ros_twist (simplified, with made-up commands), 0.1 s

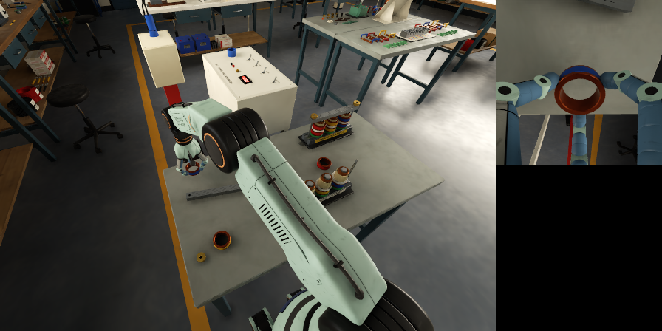R 633 158 62, 0 0 -100, 50 86 0, 52, tips 0 -34 146, 30 18 146, -29 17 146. Base. Camera 42 178 709, 59 -27 -76, -42 -91 0

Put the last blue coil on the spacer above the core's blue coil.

twist: {linear: {x: -0.120, y: -0.191, z: 0.041}, angular: {x: 0.00, y: 0.00, z: 0.00}}
gripper: {position: 0.038}
thumb: {thumb_x: 0.000, thumb_y: 0.000, thumb_z: 0.000}
index: {index_x: 0.000, index_y: 0.000, index_z: 0.000}
middle: {middle_x: 0.000, middle_y: 0.000, middle_z: 0.000}
cmd_vel: {linear: {x: 0.000, y: 0.000}, angular: {z: 0.00}}
